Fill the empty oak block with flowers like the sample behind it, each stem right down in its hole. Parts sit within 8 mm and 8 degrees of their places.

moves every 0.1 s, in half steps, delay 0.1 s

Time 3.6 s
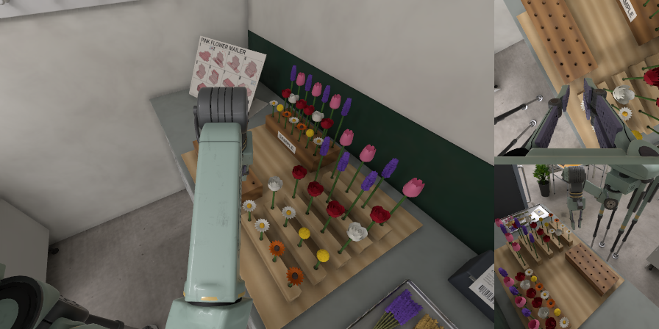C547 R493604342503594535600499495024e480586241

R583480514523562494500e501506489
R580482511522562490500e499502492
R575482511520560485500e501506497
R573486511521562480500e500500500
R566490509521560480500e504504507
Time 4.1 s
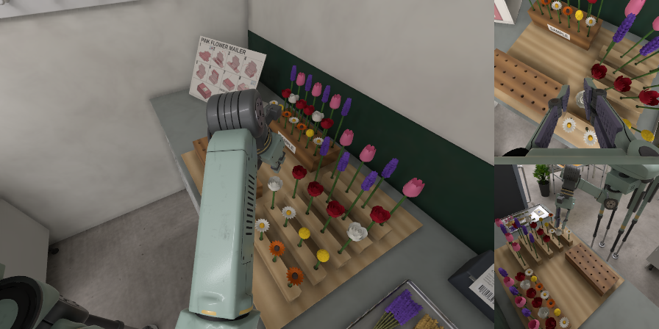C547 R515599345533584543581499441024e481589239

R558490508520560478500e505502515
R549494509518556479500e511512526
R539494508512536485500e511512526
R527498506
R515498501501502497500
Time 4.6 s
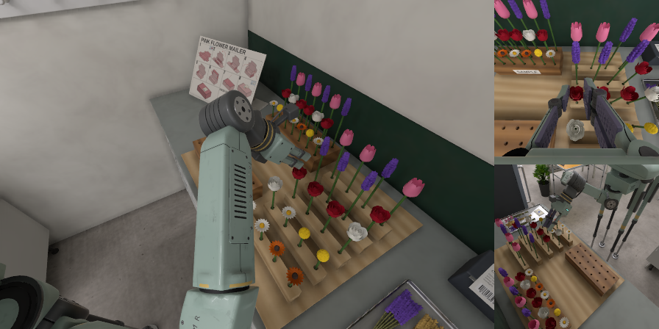C547 R528597347561571534549500413024e483590244

R504500501
hold
hold
R515510506
R532522513
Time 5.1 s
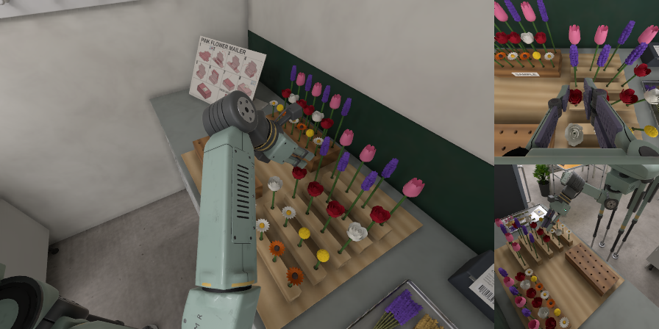C547 R530597347562570534548500412024e483591244

R545538521
R549548526
R549558532
R547562533500500500500
R542558530
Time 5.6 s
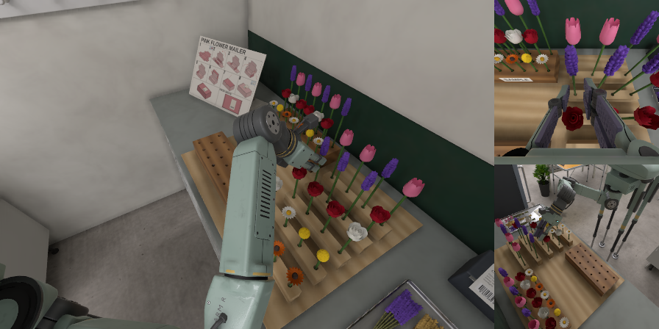C547 R542609354562571534548500412024e486596249

R535550528
R526540521
R516526511
R508512504
hold
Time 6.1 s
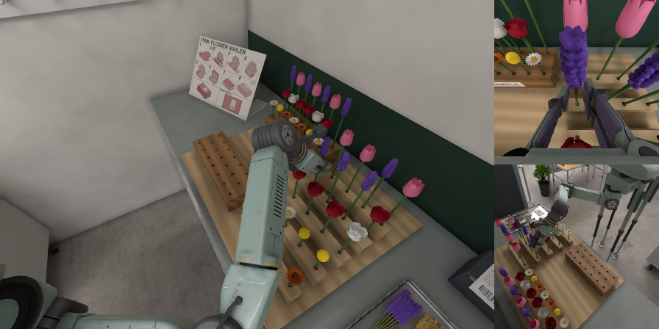C547 R550619359562571534548500412024e489602255

hold
R500500500
R500500500500500500482
hold
hold
hold
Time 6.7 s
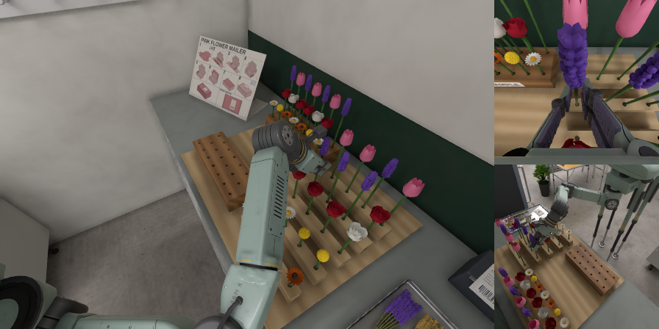C547 R550619359562571534548500412012e489602255

hold
hold
R500498500
R500484500
R500468500
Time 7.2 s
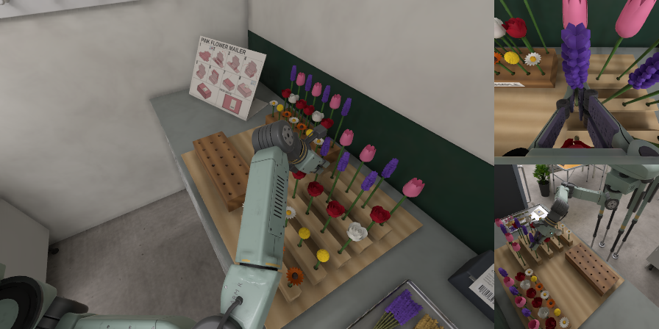C547 R550619359562571534548500412005e489602255

R498452501
R498444501
R501444502
R497452503
R484458514
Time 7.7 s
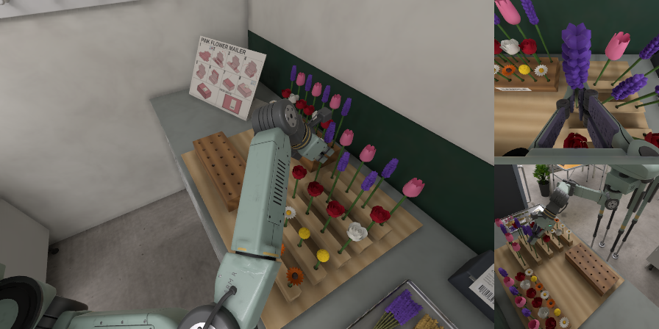C547 R550607359562571534548500412005e487596257

R465462527
R441470545
R424478557
R414486565e492486551
R411490568e498506564
